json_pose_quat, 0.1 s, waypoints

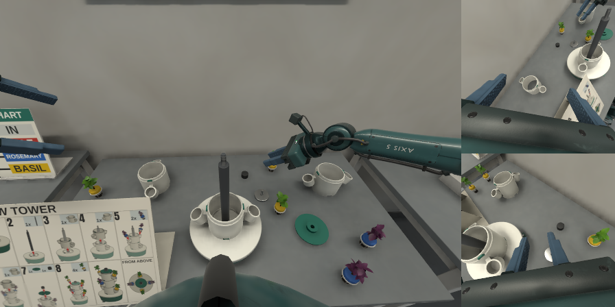R 534 -152 228, 38 62 -68, 85 -53 -1, 34. L 425 322 444, 57 -48 -67, -82 -38 -42, 110. Base. Camera 113 -4 624, 75 -4 -66, -5 -100 0
{"right": {"position": [0.534, -0.152, 0.228], "rotation": [0.197, -0.803, -0.442, -0.348], "gripper": 0.034}, "left": {"position": [0.425, 0.322, 0.444], "rotation": [0.021, 0.724, -0.555, 0.409], "gripper": 0.110}, "base": [0.000, 0.000, 0.000]}

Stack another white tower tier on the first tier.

{"right": {"position": [0.540, -0.164, 0.230], "rotation": [0.180, -0.822, -0.406, -0.356]}, "base": [0.000, 0.000, 0.001]}
